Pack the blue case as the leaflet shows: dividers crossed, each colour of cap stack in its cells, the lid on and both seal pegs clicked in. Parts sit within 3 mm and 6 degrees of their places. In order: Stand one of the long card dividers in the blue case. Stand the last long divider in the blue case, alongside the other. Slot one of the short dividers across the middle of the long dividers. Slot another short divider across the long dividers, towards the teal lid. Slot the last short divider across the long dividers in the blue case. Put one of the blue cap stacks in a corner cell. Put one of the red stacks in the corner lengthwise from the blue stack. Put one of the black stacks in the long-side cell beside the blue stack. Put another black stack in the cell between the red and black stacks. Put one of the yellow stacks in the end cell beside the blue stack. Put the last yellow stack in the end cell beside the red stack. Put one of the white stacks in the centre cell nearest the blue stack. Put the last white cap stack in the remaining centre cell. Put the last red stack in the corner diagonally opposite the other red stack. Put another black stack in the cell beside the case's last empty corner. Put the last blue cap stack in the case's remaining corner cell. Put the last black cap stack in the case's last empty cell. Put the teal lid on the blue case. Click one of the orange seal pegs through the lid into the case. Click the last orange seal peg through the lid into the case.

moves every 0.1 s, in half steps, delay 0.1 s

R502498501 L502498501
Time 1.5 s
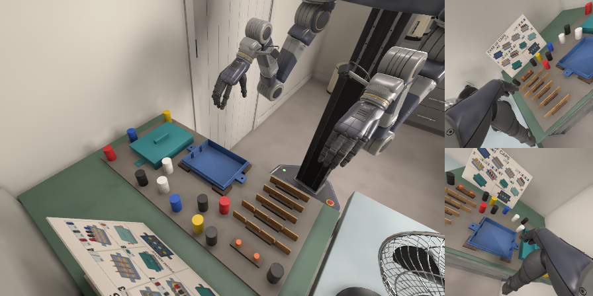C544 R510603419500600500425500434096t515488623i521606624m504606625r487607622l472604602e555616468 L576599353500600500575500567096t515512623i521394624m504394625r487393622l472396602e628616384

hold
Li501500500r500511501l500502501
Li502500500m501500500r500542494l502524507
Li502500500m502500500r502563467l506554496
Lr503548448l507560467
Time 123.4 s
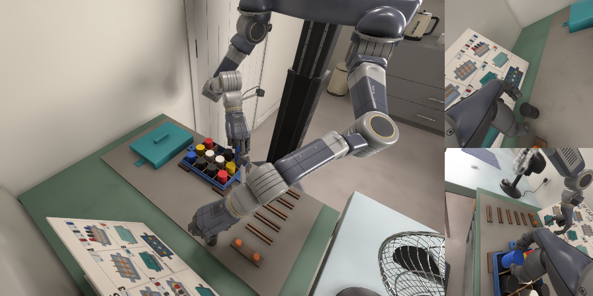C544 R517634387501600499524499403027t515525624i524566625m506568625r490543556l478542551e491623475 L494640316500600500599500511056t515489625i524418626m506418626r490460566l478461560e590583350

hold
L500498502
R499500502 L499498502
L499496504
hold
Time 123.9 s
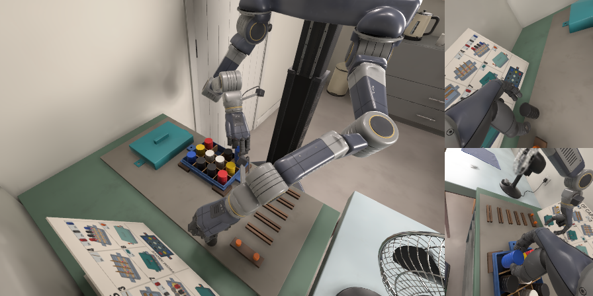C544 R517634387501600499524499403027t515525624i524566625m506568625r490543556l478542551e491623476 L494640316501600500599499511056t515489625i524418626m506418626r490460566l478461560e590583350

R500500502
hold
L502500501t500496500i500504500m500505500
R502506501e494498501 L500512502t500488500i500512500m500513500
R503516503e502502508 L500524502t500488500i500512500m500513500
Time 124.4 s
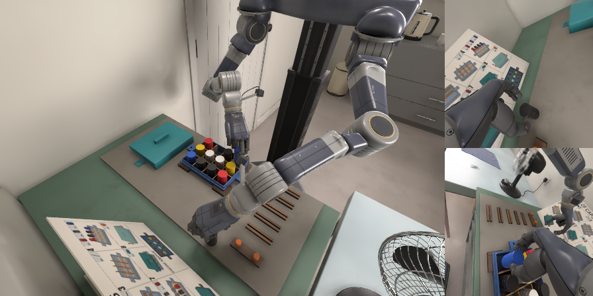C544 R517634387501600499524499403027t515525624i524566625m506568625r490543556l478542551e491624476 L494640316501600500599500511054t515488625i524418626m506419626r490460566l478461560e590583350

R503526503500500502500 L499528502500498502500t500489500m500506500
R502534501 L500524502t500497500i500506500m500505500
R502536501 L502514501m500501500
R500532502 Lt501489497i499506498m500507497r500500499l501500499
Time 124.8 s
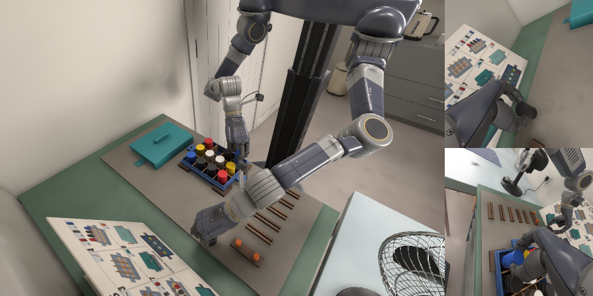C544 R517639387500600500524500403027t515525624i524566625m506568625r490543556l478542551e493625478 L494645316500600500599500512030t515476625i524431626m506431626r490460566l478461560e589586351

R500524502 Lt502476493i498510497m499511496r500500497l501500497
R500514502 Lt502475492i498511497m499512496
R501506504 Li499512497r500500497l501500497
Lt502479494r500500497l501499497
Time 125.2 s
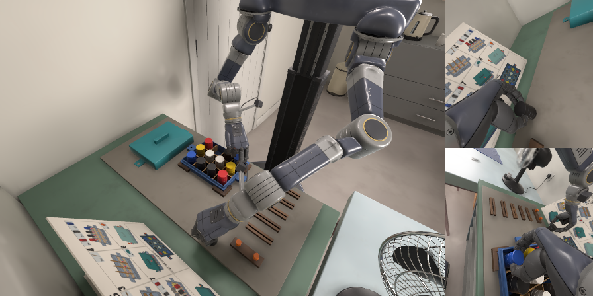C544 R517645387500600500524500403027t515525624i524566625m506568625r490543556l478542551e497627481 L494646316500600500599500512027t515474624i523432625m506433625r490460563l479461557e589586352

R502500501 Lt502481494i499511497m500511496
Lt501482495i498509497m500510496r500499497l500500498
Lt501485496i499508498m500508497l500500498
R500500502 Lt501486497i499507499m500507498r500499497l500500498
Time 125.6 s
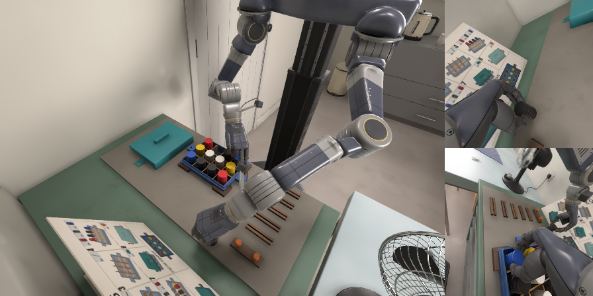C544 R517645388500600500524500403027t514525624i524566625m506568625r490543556l478542551e497627481 L494646316500600500599500512027t515475624i524433625m506433625r490459560l479460554e589586352

Ll500499498
Lt501486497r500499498
Rt500509498i500496499m500494498 Lt501488497i499506498m500506498l500499499
R500498502t500503500i500499500m500498500 Lt501490497i499505498m500505498r500499499l500499499
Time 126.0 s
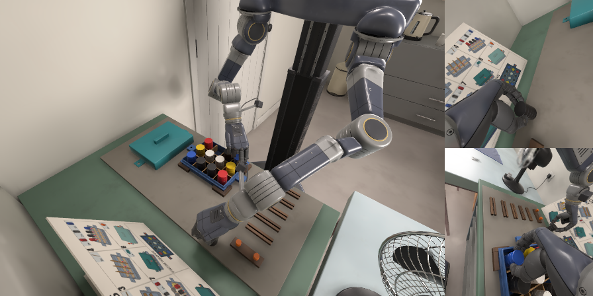C544 R517645388500600500524500403027t515525624i524566625m506568625r490543556l478542551e497627481 L494646316500600500599500512027t515475624i524433626m506433625r490458557l479460552e589586352

R500496502t500499500i500501500m500501500 L500496502t500491498i499504499
Rt500498500i500502500m500502500 L500476502t501489498i499505499l500499500
Rt500497500i500504500m500503500 L501448504t501484496i499507498m500507497
R502492501t500496500i500505500m500504500 L502414516t501481495i499509498m500509497e516460482
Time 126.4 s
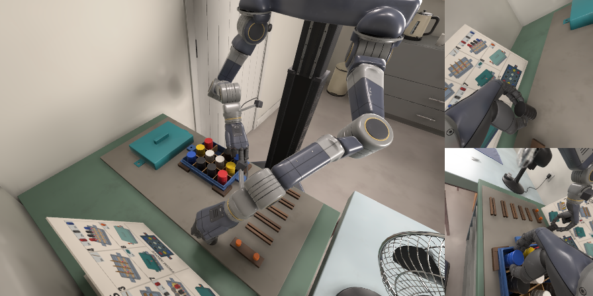C544 R517645387500600500524500403032t514522624i524568625m506570626r490543556l478542551e497627481 L494643316500600500599500512028t515475624i524433625m506433625r490457556l478458551e589585351

R500480502t500491500i500512500m500510500r500500503l501498502 L502396534e522452478
R497458505t501493500r500499504l500499503 L503416573e531466482
R487436507r500498507l501498505 L505452610t502483496i499508498e534484488
R457428516500506500500 L506480630t502484496m500508497e527496494
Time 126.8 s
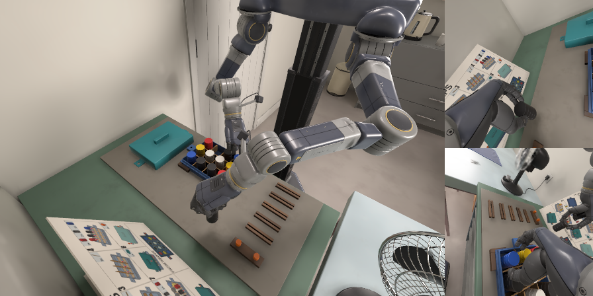C544 R516638388500600500524500403050t515514624i524579625m506579626r490542559l478541553e494626479 L494625327499600500599501512027t514475624i524433625m506433625r490457556l478458551e595577347

R424432528500510500500r500501503l500500502 L507492634t502485497i499507498m500508498e514498497
R400454538500512500500r500500502l500500502 L506498636t501486497m500507498e502498500
R389478543500514500500r500500502 L506500636e488496501
R385494544500516500500l500500502 L506500636t501487497i499506499m500506498
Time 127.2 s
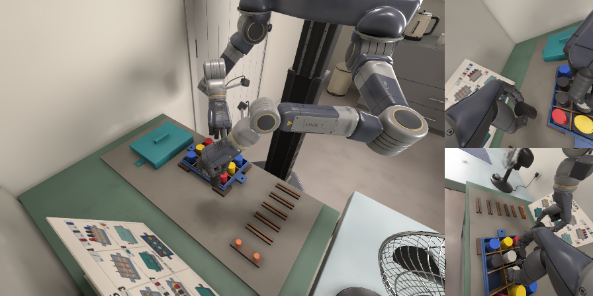C544 R499626394500600499516499401052t515513624i524580625m506580626r490541564l478540557e487621480 L495623356499600499599501512027t515475624i524433625m506433626r490457556l478458551e599576346

R385498544500516500500r500499501 L505498634t501488497i499505499
R383500544502514500500r500499501 L505500634501502498500t501489498
R385500544502514500500e485484532 L507504632t501490498m500505499e444504517
R388500541500516500500l501499501e482482529 L506520622i499505499e443512522
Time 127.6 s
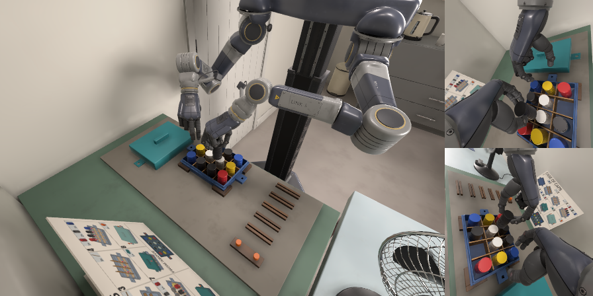C544 R473626404501600500505500400052t515513624i524580625m506580626r490540566l478540559e486620489 L497624385500600500599500512028t515476624i524433626m507433626r490457556l478458551e592577348

R398500539500514500500 L506538605t501490498i499504499e449524527
R424500528500510500500 L505548565t501491498e470530521
R451498518500508502500 L505546521t501492498m500505498e495526512
R477498507 L504528501m500504498
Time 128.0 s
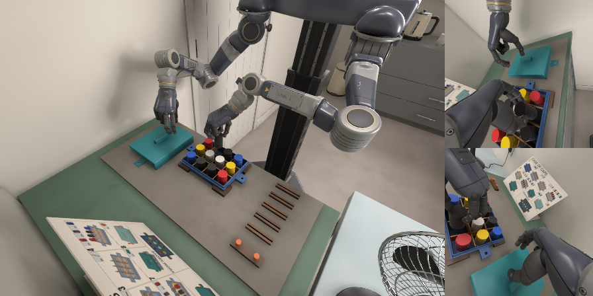C544 R453626411501600499495499400052t515513624i524580625m506580626r490540566l479539560e482617494 L497632403501600500599499512028t515476624i524433626m507433626r490457556l478458551e582581353

L504508499
Lt501488497i499505498m499505498
Lt501484496i499507498m499507497
Lt502483496i499508498m500508497
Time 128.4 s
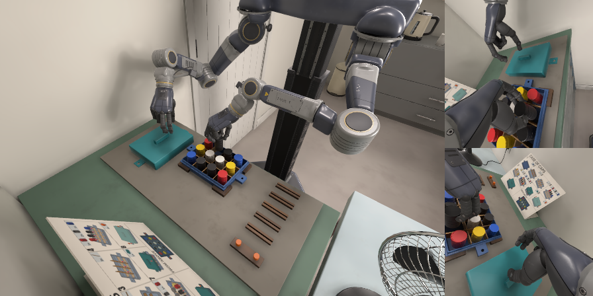C544 R451626412500600500494500400052t515513624i524580625m506580626r490540566l479539560e482616495 L498635403501600500599499512028t515475624i523433625m506433625r490457556l478458551e582583353

Lt502480495i499510498m500509497
Lm500510497
hold
Lt501483496i499509498m500509497
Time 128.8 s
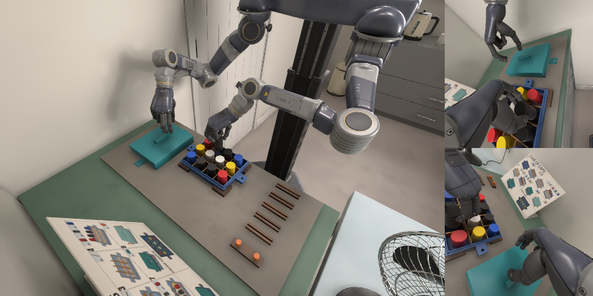C544 R451626412500600500494500400052t515513624i524580625m506580626r490540566l479539560e482616495 L497635403501600500599499512027t515475624i524433626m506433625r490457556l478458551e582583353

Lt501485496i499508498m500508497
R504498501 L504500499t501487497i499507498m500507498
L503500497t501489497i499506498m500506498
R504498499 Lt501490498i499505499m500505498
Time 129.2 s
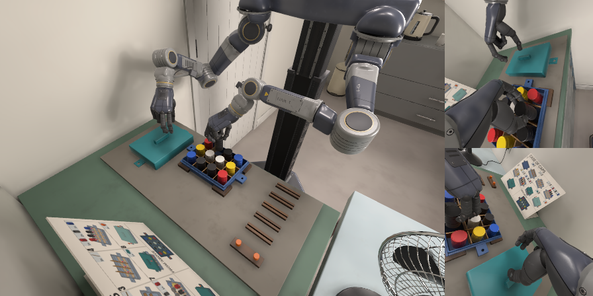C544 R452626412500600500494500400052t515513624i524580625m506580626r490540566l479539560e482616495 L498635403501600500599499512027t515475624i524433626m507433626r490457556l478458551e583583353

R504498499
Lt501487497m499506498
Li499506498
L502502501499500502500m500506498
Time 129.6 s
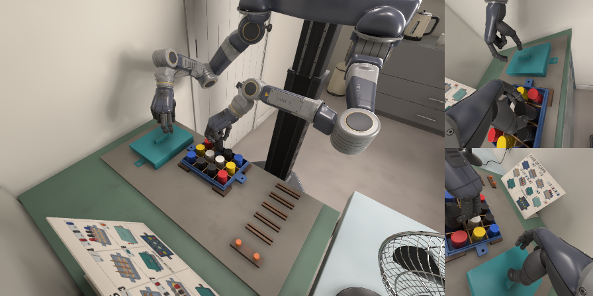C544 R452626412500600500494500400052t515513624i524580625m506580626r490540566l479539560e482616494 L498635403501600500599499512027t515475624i524433626m506433625r490457556l478458551e583583353

L502508501
L502518500499500504500t501486497m500507498
L501530498499500504500t501484496i499507498
L502534500499500504500
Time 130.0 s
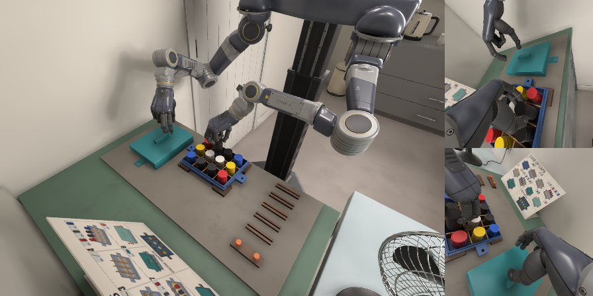C544 R452626412500600500494500400052t515513624i524580625m506580626r490540566l479539560e482616494 L497638403498600499599502511027t515475624i524433625m506433625r490457556l478458551e583585353

L502532501
L502524501
L504516501e500502500
L502508500
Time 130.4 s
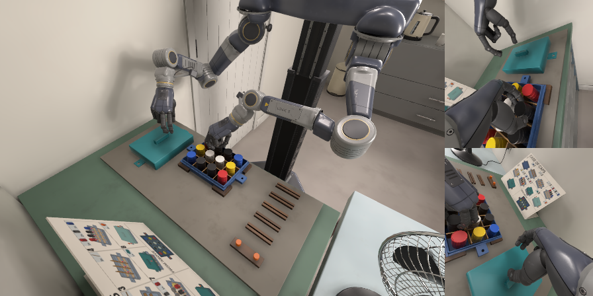C544 R452626412500600500494500400052t515513624i524580625m506580626r490540566l479539560e482616494 L497644403497600499599503511027t515475624i524433625m506433626r490457556l478458551e585590355

L502502500
hold
hold
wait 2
R496502499499506494500t500505500i500495500m500494500 Lt501492499i499504500m500504499
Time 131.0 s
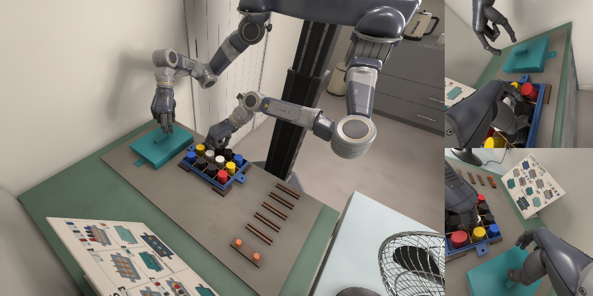C544 R452626412500600500494500400052t515513624i524580625m506580626r490540566l479539560e482616494 L497645403497600499599503511027t515475624i524433625m506433626r490457556l478458551e585589354

R489508498495516489500 L502500501t499500500i500501500m500501500
R481516496494528483500t500505500i500495500m500495500 Lt500501500i500499500m500499500
R472522494492536475500i500498500m500498499 L502498501t500502500i500497500m500497500
R468526493489542472500t501513498i499493499m500493498r500501498l500500498 L502492500t500503500i500496500m500496500
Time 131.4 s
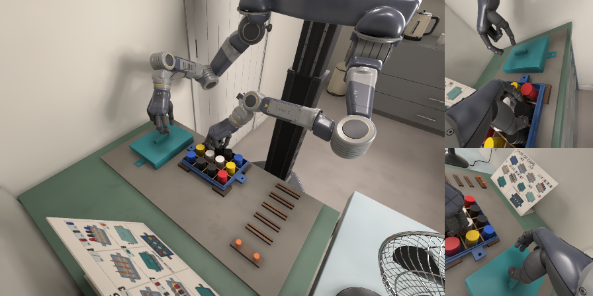C544 R448629411510599495479498402041t515518624i524575625m506574626r490540566l479539560e483618494 L497645403497600499599503511030t515477624i524432626m506432626r490457556l478458551e585589354

R466528494489546472500t500503500i499498500m500498500r500501500l500501500 L502480500t500507500i500492500m500491500r500501502l500501501
R468528493489544472500t500510498i499494499m500495499r500500498l500501499 L505452497t500509500i500490500m500490500r500503503l500500503
R472528494490538476500t499495501i500502501m501503501r500500501l500500501 L510426489500498500500r500502506l500501503
R481524496494528483500 L528414463500494500500m500497499r500501504l501502506e527452473
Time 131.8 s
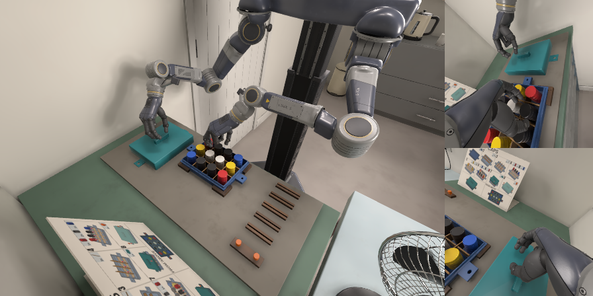C544 R441635409529594481448498414027t516527623i523570625m506569624r490541565l479540559e487621492 L498638402497600499599503512048t515485624i524422626m506422626r490460559l478459553e585587354

R489520498495518489500m500504501r500500501 L550416433500488498500r500500503e559450463
R498510499497510495500 L566442406501484498500r500500502l500500503e589466467
R502502500 L576472394501484498500r500500502l500500502e611482474
L578490387501484498500r500500502e620488484
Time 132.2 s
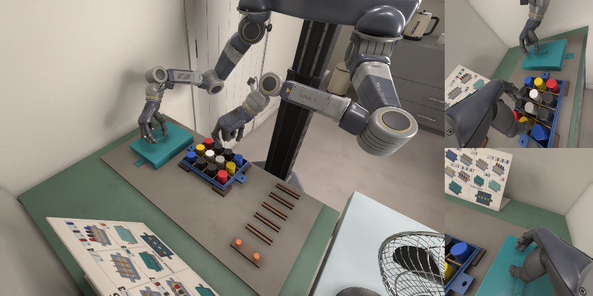C544 R439639408533591474438500421037t515521624i523573626m506573625r490541566l479539560e490622491 L508623386498600499598502521052t515487624i524420626m506420625r490460563l478460558e597578347

L578496387501482498500r500500502e618494497
L578498389500482498500r500500502e615496508
L578500389500482498500e608494515
L577500391500482498500e597492520
